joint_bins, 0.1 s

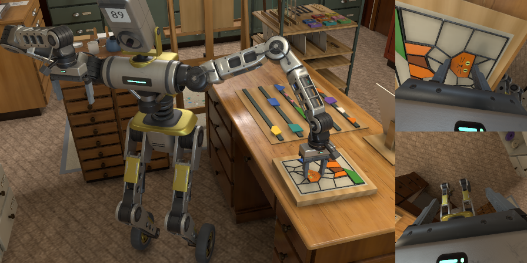R joints 136 39 -97 110 -48 98 -107, 318 -126 352, 0 0 -100, 0 -100 0, 110. L joints 28 118 -82 86 -51 48 -18, 137 663 44, 0 0 -100, 47 -88 0, 52. Torso joints 345. Base. Camera 1281 631 931, -80 -28 -54, -30 95 -5

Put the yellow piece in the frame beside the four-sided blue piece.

128 128 128 128 128 128 128 255 129 131 128 130 129 130 127 119 128 128 128 128
